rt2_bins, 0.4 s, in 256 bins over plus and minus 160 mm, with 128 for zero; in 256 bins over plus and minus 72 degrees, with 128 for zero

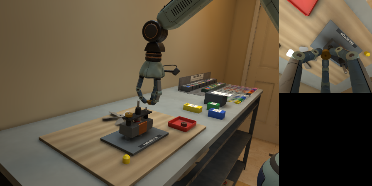R 470 71 146, 0 -1 -100, -17 98 -1, 21, tips 0 -18 147, 16 10 146, -17 9 146. Base. Camera 44 697 353, 59 -77 -24, -78 -62 7

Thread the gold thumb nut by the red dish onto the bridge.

0 126 141 127 128 129 140 243 128 128 128 128 128 128 128 128 128 128 128 128
